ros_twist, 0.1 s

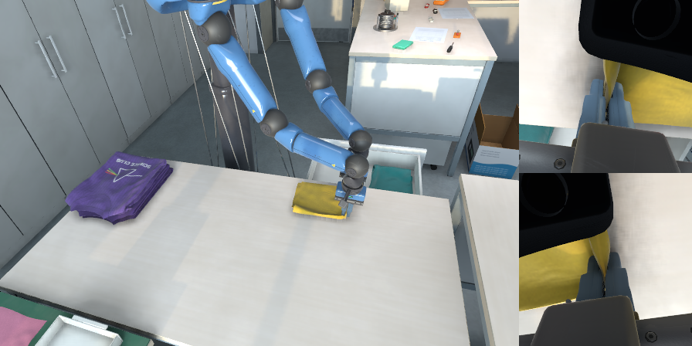R 590 -194 815, -9 4 -99, 94 34 -7, 7. L 551 -93 817, -4 -10 -99, -93 -35 8, 7. Base. Camera 940 -1015 1713, -52 58 -63, 78 62 -8

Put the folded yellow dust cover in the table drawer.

right_twist: {linear: {x: -0.011, y: -0.006, z: 0.035}, angular: {x: 0.03, y: -0.09, z: 0.04}}
right_gripper: {position: 0.006}
left_twist: {linear: {x: -0.009, y: -0.001, z: 0.035}, angular: {x: 0.02, y: -0.08, z: -0.04}}
left_gripper: {position: 0.006}
cmd_vel: {linear: {x: 0.000, y: 0.000}, angular: {z: 0.00}}
